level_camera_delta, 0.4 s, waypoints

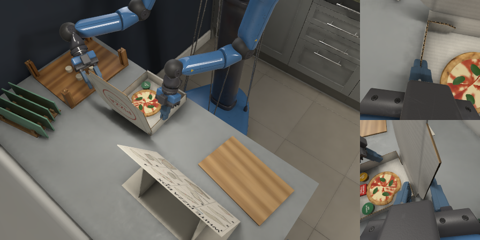R -351 932 814, 43 61 -67, -82 -6 -57, 40. L -79 1064 742, -20 91 -35, -78 6 62, 2. Base. Camera 1109, -1 83 56, 100 1 0

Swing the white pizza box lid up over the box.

R508490510500497507499 L500502499499500499498 B500500500
